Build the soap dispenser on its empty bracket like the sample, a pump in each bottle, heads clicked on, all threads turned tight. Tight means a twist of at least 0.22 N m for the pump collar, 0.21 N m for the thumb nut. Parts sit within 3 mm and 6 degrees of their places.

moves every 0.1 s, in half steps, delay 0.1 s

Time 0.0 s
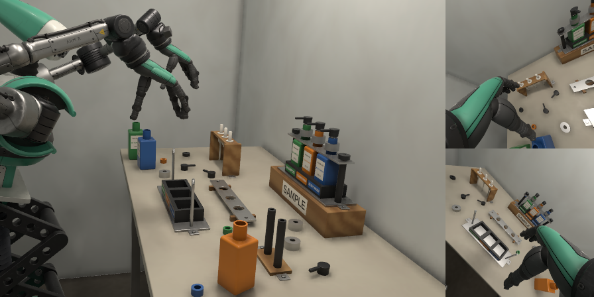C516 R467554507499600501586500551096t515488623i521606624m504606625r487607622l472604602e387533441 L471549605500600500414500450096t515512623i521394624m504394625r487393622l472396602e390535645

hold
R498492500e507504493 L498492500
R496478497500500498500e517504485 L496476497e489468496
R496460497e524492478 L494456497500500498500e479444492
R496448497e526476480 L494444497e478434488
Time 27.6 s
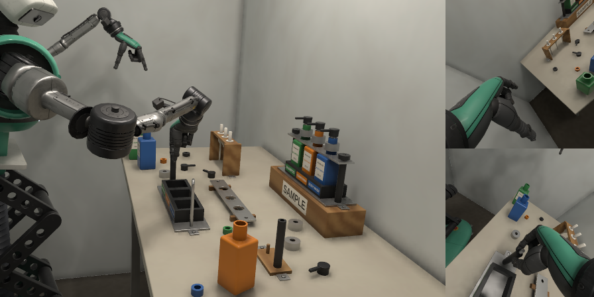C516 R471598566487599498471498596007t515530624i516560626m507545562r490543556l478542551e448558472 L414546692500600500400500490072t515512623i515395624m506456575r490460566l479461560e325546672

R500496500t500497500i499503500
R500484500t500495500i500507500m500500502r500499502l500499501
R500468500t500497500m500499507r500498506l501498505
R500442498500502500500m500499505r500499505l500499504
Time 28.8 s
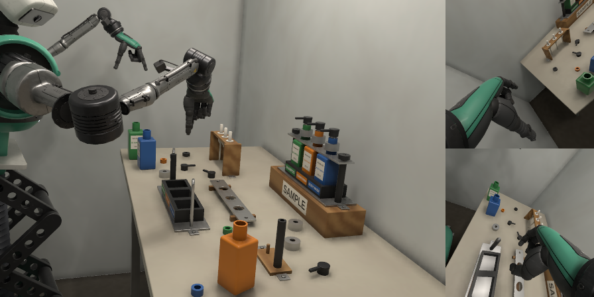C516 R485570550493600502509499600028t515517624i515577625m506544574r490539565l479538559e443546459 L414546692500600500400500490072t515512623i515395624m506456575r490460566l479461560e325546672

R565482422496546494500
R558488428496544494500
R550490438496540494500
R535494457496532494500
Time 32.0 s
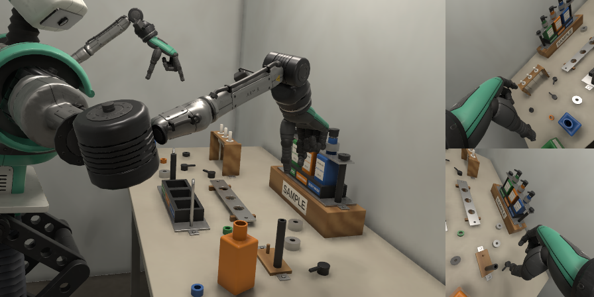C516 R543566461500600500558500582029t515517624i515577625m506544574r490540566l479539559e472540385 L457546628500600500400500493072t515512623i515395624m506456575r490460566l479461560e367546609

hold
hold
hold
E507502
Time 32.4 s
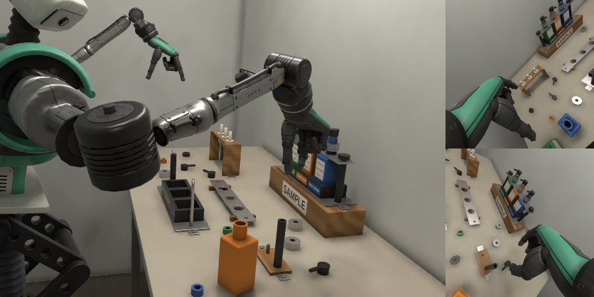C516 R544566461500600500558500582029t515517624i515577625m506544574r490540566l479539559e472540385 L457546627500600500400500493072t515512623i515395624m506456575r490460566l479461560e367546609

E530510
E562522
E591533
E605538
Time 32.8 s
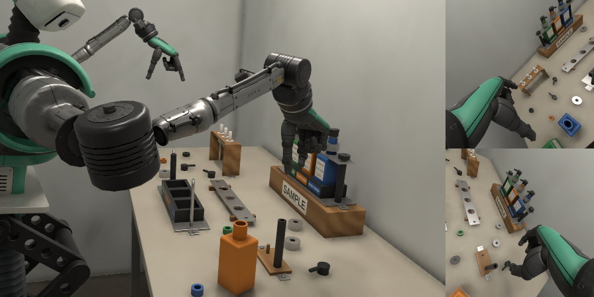C516 R544566461500600500558500582029t515517624i515577625m506544574r490540566l479539559e472540385 L457546627500600500400500493072t515512623i515395624m506456575r490460566l479461560e367546609

E597535
E569524
hold
hold
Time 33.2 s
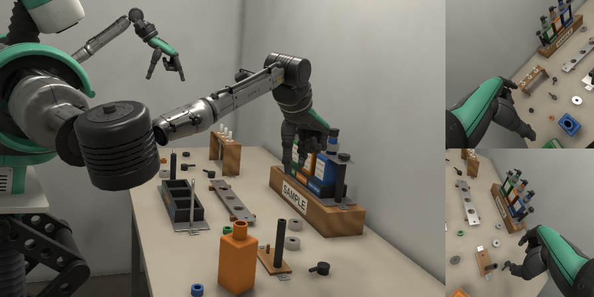C516 R544566461500600500558500582029t515517624i515577625m506544574r490540566l479539559e472540385 L457546627500600500400500493072t515512623i515395624m506456575r490460566l479461560e367546609

hold
hold
hold
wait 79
R497508498501492503500t500505500i500497500
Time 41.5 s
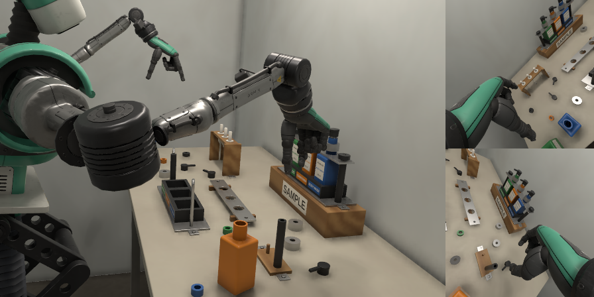C516 R543566461500600500558500582029t515517624i515577625m506544574r490540566l479539559e472540385 L457546627500600500400500493072t515512623i515395624m506456575r490460566l479461560e367546609

R496520495502484504500i500496500
R492544490505474508500t500505500
R488566485505464510500t500499500i500501500
R485580483505460510500t500504500i500496500m500500499r500500499
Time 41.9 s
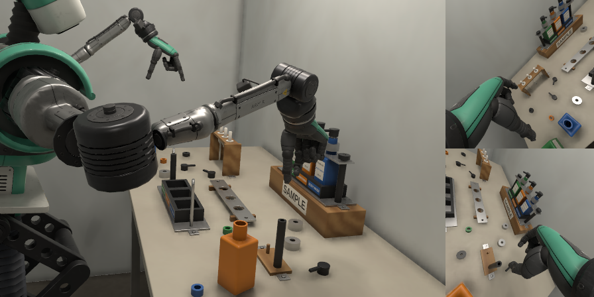C516 R542572460496600502545500589022t515521624i515573625m506544574r490540566l479539559e472540385 L457546627500600500400500493072t515512623i515395624m506456575r490460566l479461560e367546609

R486580484505464510500t500501500i500499500m499500500r500500501
R492560490502474508500t500502500r499500500
R496538495501486506500t500506499i500495499m500500499r500500499l500500499
R498518499501494503500t500501500i499500500m501500500r500500499l501500500
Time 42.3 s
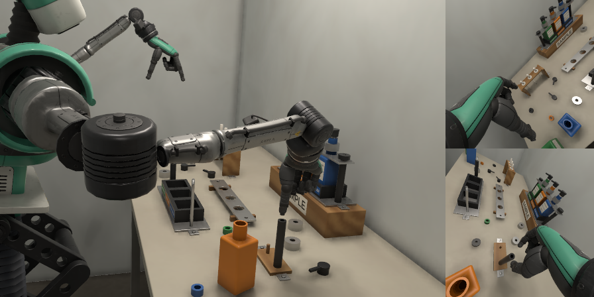C516 R540587457489599503524500597020t515523624i516572625m506544574r490540566l479539559e473544385 L457546627500600500400500493072t515512623i515395624m506456575r490460566l479461560e367547609

Rt500505499i500496500m500500499l500500499
Rt500496501i500501501m500500501r500500501l500500501
hold
R500500500
hold
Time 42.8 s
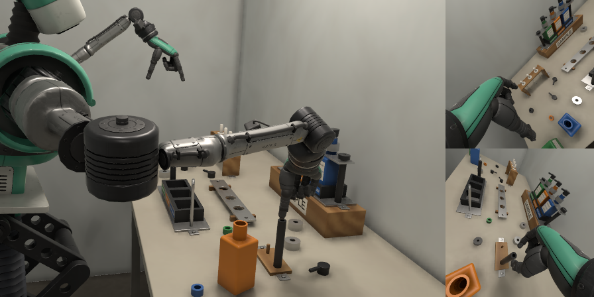C516 R540588457488599503523500597018t515524625i515571625m506543574r490540566l478539559e473545386 L457546627500600500400500493072t515512623i515395624m506456575r490460566l479461560e367546609

hold
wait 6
R499516502
R499532502t500505500i499497500
R499540502t500511500i500492500
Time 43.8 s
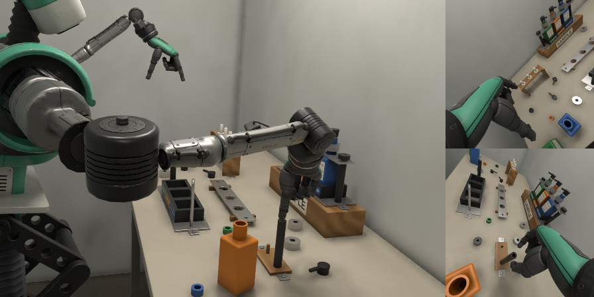C516 R540590457488599503523500597020t515522625i515571626m506543574r490540566l478539560e473545386 L457546627500600500400500493072t515512623i515395624m506456575r490460566l479461560e367546609

R500534500t500513500i500488500
R500522500t500504499i500496499
Rt501509498i501492498m500500498r500500498l501500498
R500500500498500499500t501512496i502489496m500500497r500500497
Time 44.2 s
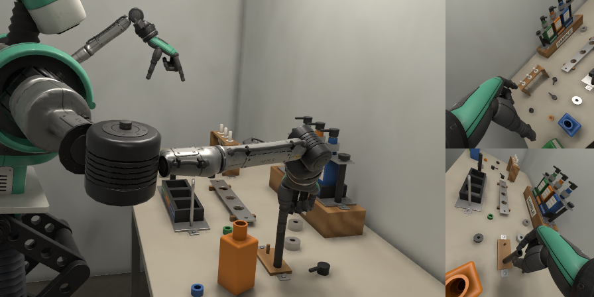C516 R540597457488599503523500597006t515532625i515562625m506544574r490540566l478539560e473546386 L457546627500600500400500493072t515512623i515395624m506456575r490460566l479461560e367546609

Rl501500497
Rm500500497r500500497l501500497
Rm500500497r500500497
Rm500500497r500500497l501500498
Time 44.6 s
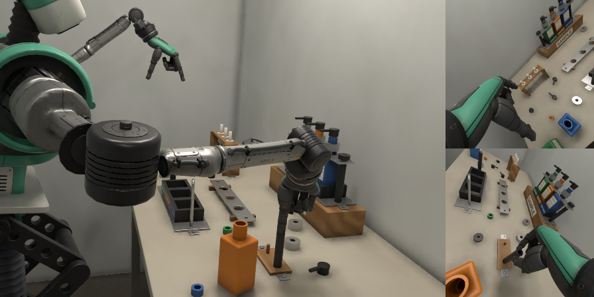C516 R540597457488599502523500597003t515534624i516561625m506544571r490540563l479539557e473546386 L457546627500600500400500493072t515512623i515395624m506456575r490460566l479461560e367546609

Rm500500497r500500497l500500498
hold
Rm500500497r500501497l500500498
hold
Rm500500497l500501498
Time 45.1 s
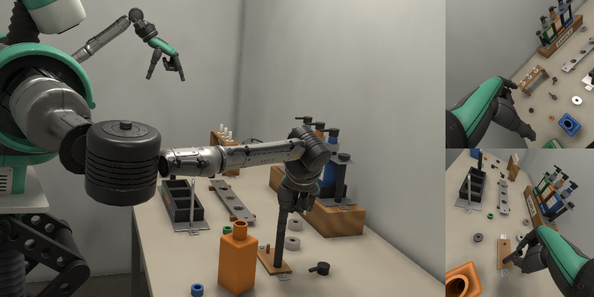C516 R540597457488599502523500597003t515534624i516561625m507544567r490540559l479539554e473546386 L457546627500600500400500493072t515512623i515395624m506456575r490460566l479461560e367546609

hold
Rm500501498r499501499
hold
R498494499m500501499l500501499
R498480499r500501499
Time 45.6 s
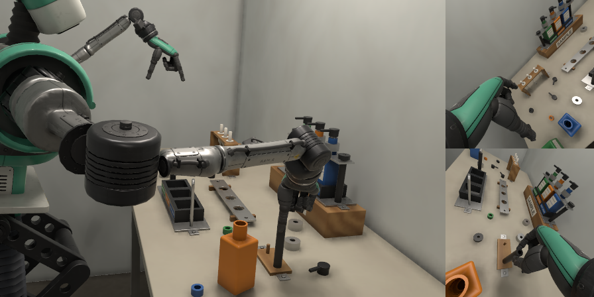C516 R539597457488599502523500597004t515534624i516561625m507545563r490541557l478540552e473546386 L457546627500600500400500493072t515512623i515395624m506456575r490460566l479461560e367546609

R496460502500498500500
R488434511500494500500
R474418526500490500500
R450416544500484500500
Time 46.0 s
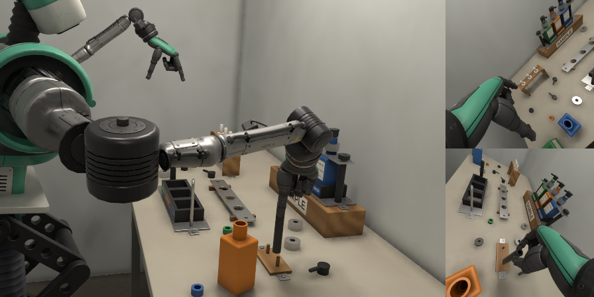C516 R538586459488599502520500598004t515534624i516561625m507545563r490542556l478541551e473545386 L457546627500600500400500493072t515512623i515395624m506456575r490460566l479461560e367546609

R429424562500478500500
R419434571500476500500
R415444576499476502500e520500520
R411452579501476503500
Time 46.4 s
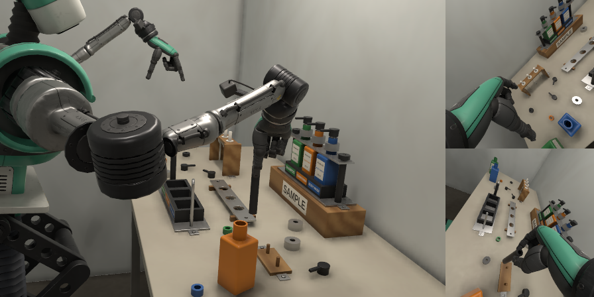C516 R523571472489599500504501600004t515534624i516561625m507545563r490542556l478541551e475544388 L457546627500600500400500493072t515512623i515395624m506456575r490460566l479461560e367546609

R409458579502476501500
R408466581502474501500
R410472580500474500500
R416480575500476500500
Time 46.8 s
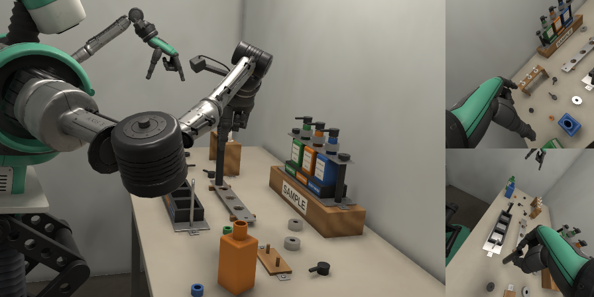C516 R503563489489599498486501599004t515534624i516561625m507545563r490542556l478541551e481545395 L457546627500600500400500493072t515512623i515395624m506456575r490460566l479461560e367546609

R431492560499480502500e529508547
R455502540501484503500
R475506520502490501500
R491506506
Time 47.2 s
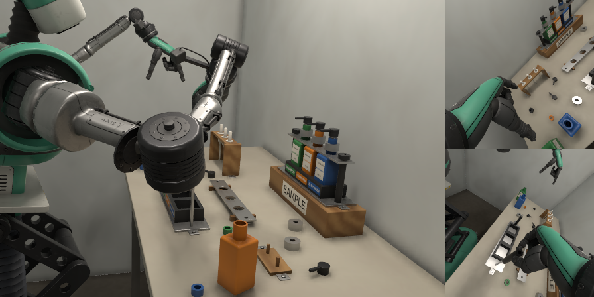C516 R491562500489599495472501596004t515534624i516561625m507545563r490542556l478541551e487548405 L457546627500600500400500493072t515512623i515395624m506456575r490460566l479461560e367546609

hold
R500500500
hold
hold
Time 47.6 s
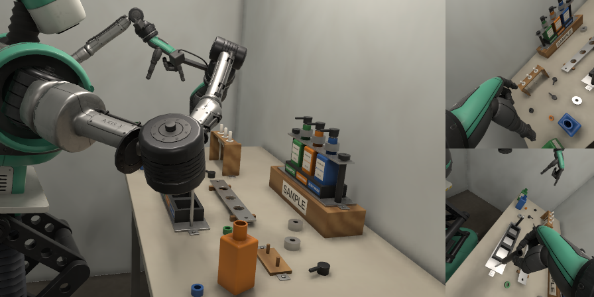C516 R490562500489599496471501596004t515534624i516561625m507545563r490542556l478541551e488548406 L457546627500600500400500493072t515512623i515395624m506456575r490460566l479461560e367546609

hold
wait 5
R501506498504498498500
R504512498507498497500
R502516497506500499500
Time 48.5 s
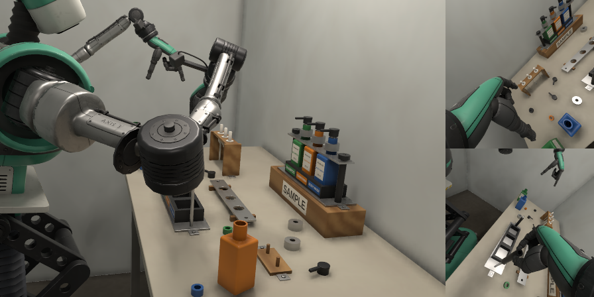C516 R490563500490599497471499596004t515534624i516561625m507545563r490542556l478541551e487548405 L457546627500600500400500493072t515512623i515395624m506456575r490460566l479461560e367546609

R500516500
R500516500
R500514500
hold
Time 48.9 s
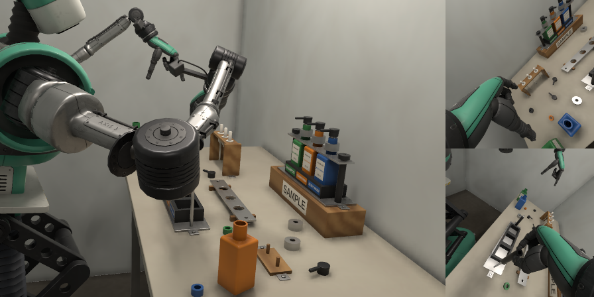C516 R490567500490599499471498596004t515534624i516561625m507545563r490542556l478541551e486549403 L457546627500600500400500493072t515512623i515395624m506456575r490460566l479461560e367546609

R500502500
R500500500
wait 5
R498500499
R498510499
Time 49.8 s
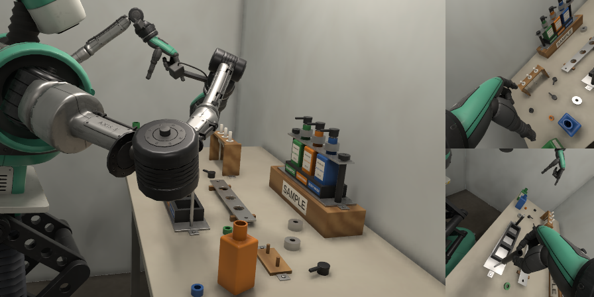C516 R490568500490599499471498596004t515534624i516561625m507545563r490542556l478541551e486550403 L457546627500600500400500493072t515512623i515395624m506456575r490460566l479461560e367546609

R500524500
R500546500
R500566500
R498580499
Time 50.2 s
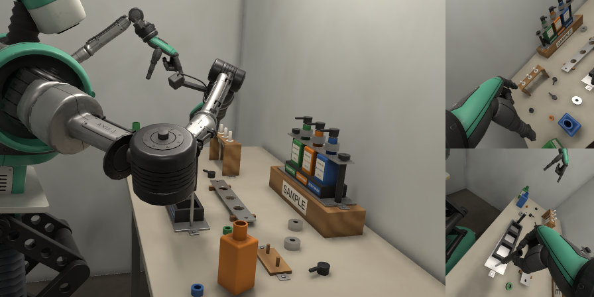C516 R490575500490599499471498596004t515534624i516561625m507545563r490542556l478541551e485551401 L457546627500600500400500493072t515512623i515395624m506456575r490460566l479461560e367546609

R498584499
R500580500
R501570498t502510497r500501499l500501500
R498548499
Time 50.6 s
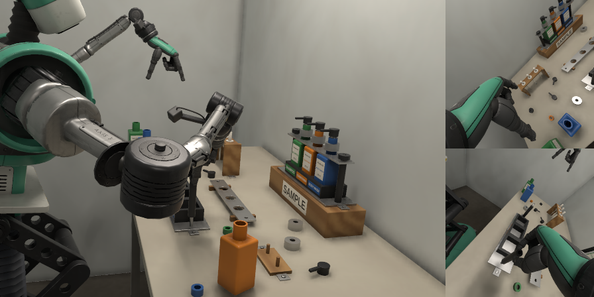C516 R490592500489599499471498596004t515534624i516561625m507545563r490542556l478541551e482555399 L457546627500600500400500493072t515512623i515395624m506456575r490460566l479461560e367546609

R498528499e498500496
R500510500
hold
hold
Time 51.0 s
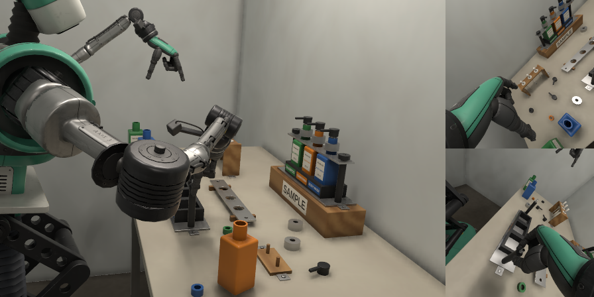C516 R490597500490599499471498596004t516534624i516561625m507545563r490543556l478542551e481556398 L457546627500600500400500493072t515512623i515395624m506456575r490460566l479461560e367546609

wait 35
Rt500511496
hold
hold
hold
hold
hold
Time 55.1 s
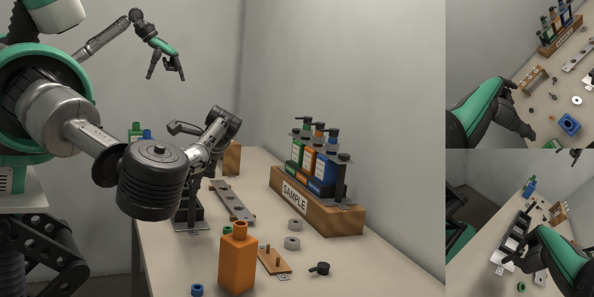C516 R490597500490599499471498596003t515535624i516561625m507545563r490543556l478542551e481556398 L457546627500600500400500493072t515512623i515395624m506456575r490460566l479461560e367546609

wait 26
Rt501505499i501495499 L493508503t500495502i500511502
Rt501500500i500499500 L481520507t500489502i500517502
Rt500499500i500501500 L464538515500502500500t500489501i500516501
Rt500498500i500502500 L450554522t500488500i500511500
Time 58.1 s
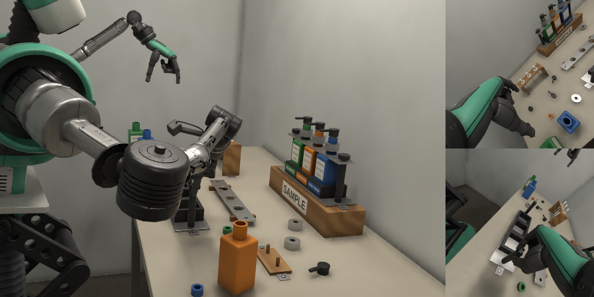C516 R490597500490599499471498596005t516533624i516562625m507545563r490543556l478542551e481556398 L454549628500600500400500493058t515505625i515408626m506456575r490460566l479461560e364547609

Ri500502500 L435572527500504500500t500490500i500511500
Rt500497500i500503500 L427582529t500489500i500511500
R500486500t500496500i500503500m500500501r500500501 L427586529499504502500t500489500i500504500
R500470500t500495500m500499505r500499502l500499501 L429584528t500490500i500504500
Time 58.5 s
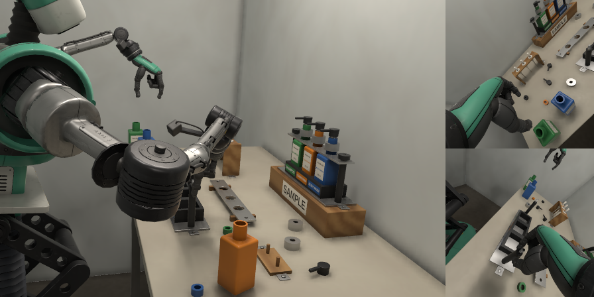C516 R490597500490599499471498596009t516531624i516565625m507545563r490543556l478542551e481556398 L440565634500600500400500495038t515492625i515422626m506456575r490460566l479461560e344540605

R500448500i499502500m500498507r500498506l501498505 L438580527500502500500t500497499i500507499m500500499
R500434496500498500500t499496500i499502500m500498508r500499504l500498504 L447570523t501481497i502525495m500500497r500500497l500499498
R510434478499492497500t499492500i499508500m500500506r500498504l501498506 L466554516t500499500i500499500m500501500r500500499l500499500
R520444454499486497500t500491500i500509500r500498504 L483534508t500500501i500493501m500500501l500500501
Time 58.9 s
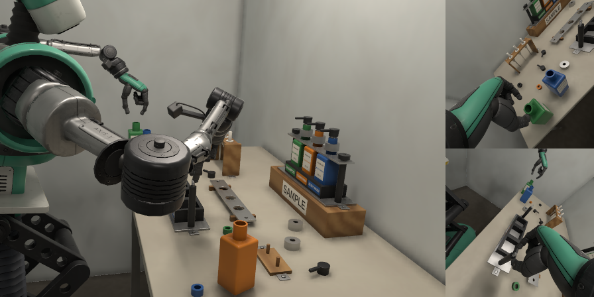C516 R491586499490600500470498595014t515526624i515568625m507543571r490541561l478540555e482554399 L428581639500600500400500496016t516478623i516436623m506456573r490460565l479461558e333524599

R533458426499480497500l501500504 L494516501500502500500i499487502r500500501
R542472406499476497500m499500501r500500502 Lr500500501
R545486393499476497500r500500502l500500501 Lt500501500
R546494392499476497500m500500501
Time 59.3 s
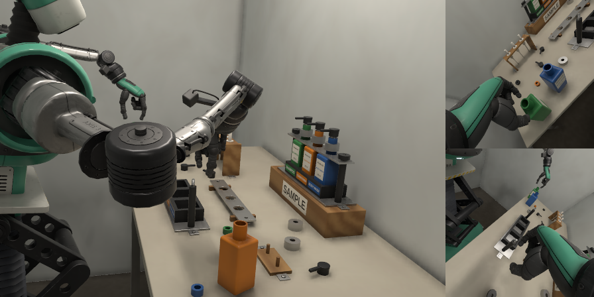C516 R498578483493600499456498590027t515518624i515576625m506544573r490540564l479539559e478548392 L427584640500600500400500497027t515482625i515424625m506456575r490460566l479461560e332524598

R545500393500476496500r500501501
R545504393500476496500r500501501
R546510392499476497500
R546516394499476497500
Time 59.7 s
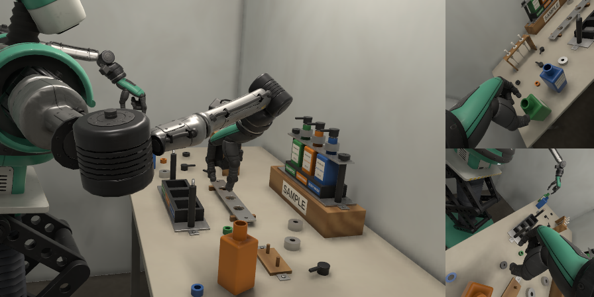C516 R508578460497600499441499581027t515518624i515576625m506544574r490540566l478539559e471542384 L427584640500600500400500497027t515483625i515424625m506456575r490460566l479461560e332524598

R542520406499476497500
R533522419499480497500
R522522447499484497500
R511520472499490497500
